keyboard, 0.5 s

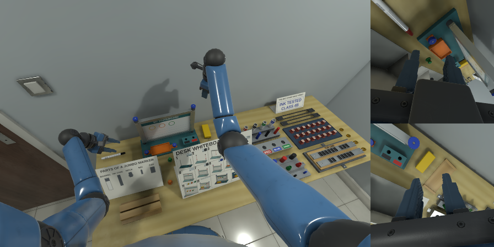R 106 523 612, 0 96 29, 48 -26 84, 33. L -378 741 433, 49 82 30, 34 -49 80, 40. Base. Head 0 52. Camera 918, 0 78 62, 100 0 0

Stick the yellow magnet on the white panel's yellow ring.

L> a37 f3 s5 k2 q18 l10
